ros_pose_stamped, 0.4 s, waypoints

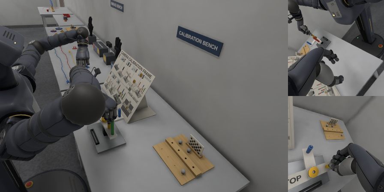R 381 -167 162, -1 0 -100, 70 -71 0, 0, tips 16 39 125, 24 55 126, 6 53 126, -10 40 66, -21 39 59. L 385 328 171, 0 0 -100, 35 94 0, 46, tips 15 -16 125, 24 -77 125, 6 -77 125, -10 -41 66, -21 -39 60. Base. Camera 191 -737 683, 44 70 -55, 87 -49 8
right_pose: {position: {x: 0.3809, y: -0.1671, z: 0.1622}, orientation: {x: -0.925, y: -0.380, z: 0.002, w: 0.001}}
right_gripper: {position: 0.0001}
right_thumb: {thumb_x: 0.0156, thumb_y: 0.0388, thumb_z: 0.1248}
right_index: {index_x: 0.0240, index_y: 0.0548, index_z: 0.1257}
right_middle: {middle_x: 0.0059, middle_y: 0.0531, middle_z: 0.1260}
right_ring: {ring_x: -0.0098, ring_y: 0.0402, ring_z: 0.0663}
right_little: {little_x: -0.0210, little_y: 0.0390, little_z: 0.0592}
left_pose: {position: {x: 0.3854, y: 0.3283, z: 0.1712}, orientation: {x: 0.179, y: 0.984, z: -0.002, w: 0.002}}
left_gripper: {position: 0.0460}
left_thumb: {thumb_x: 0.0146, thumb_y: -0.0163, thumb_z: 0.1247}
left_index: {index_x: 0.0240, index_y: -0.0774, index_z: 0.1251}
left_middle: {middle_x: 0.0064, middle_y: -0.0772, middle_z: 0.1253}
left_ring: {ring_x: -0.0100, ring_y: -0.0405, ring_z: 0.0661}
left_little: {little_x: -0.0211, little_y: -0.0393, little_z: 0.0596}
base: {forward: 0.0000, left: 0.0000, turn_left: 0.000}

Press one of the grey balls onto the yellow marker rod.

right_pose: {position: {x: 0.3805, y: -0.1671, z: 0.1511}, orientation: {x: -0.925, y: -0.380, z: 0.003, w: 0.001}}
right_gripper: {position: 0.0000}
right_thumb: {thumb_x: 0.0156, thumb_y: 0.0470, thumb_z: 0.1217}
right_index: {index_x: 0.0239, index_y: 0.0513, index_z: 0.1249}
right_middle: {middle_x: 0.0059, middle_y: 0.0489, middle_z: 0.1238}
right_ring: {ring_x: -0.0098, ring_y: 0.0402, ring_z: 0.0633}
right_little: {little_x: -0.0210, little_y: 0.0389, little_z: 0.0572}
left_pose: {position: {x: 0.3855, y: 0.3284, z: 0.1711}, orientation: {x: 0.179, y: 0.984, z: -0.002, w: 0.002}}
left_gripper: {position: 0.0461}
left_index: {index_x: 0.0240, index_y: -0.0775, index_z: 0.1251}
left_middle: {middle_x: 0.0064, middle_y: -0.0771, middle_z: 0.1249}
left_ring: {ring_x: -0.0101, ring_y: -0.0408, ring_z: 0.0660}
left_little: {little_x: -0.0214, little_y: -0.0393, little_z: 0.0589}
